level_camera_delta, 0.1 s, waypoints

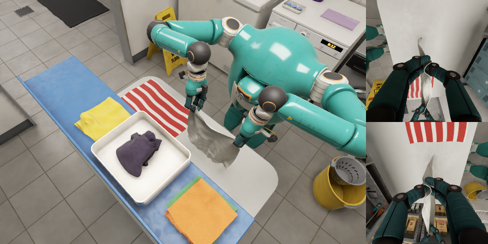R 59 702 524, -1 99 -17, 70 13 70, 0, tips 0 -2 145, 12 4 147, -12 6 147. L 210 702 379, -17 99 -4, -68 -14 -72, 0, tips 0 0 144, 12 -1 146, -12 -5 148. Base. Camera 1809, 2 83 55, 100 -2 0

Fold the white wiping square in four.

R499512501500500500500t500530478i500473484m500474485 L501512497500500501500t500472479i500522486m500528483 B500500500
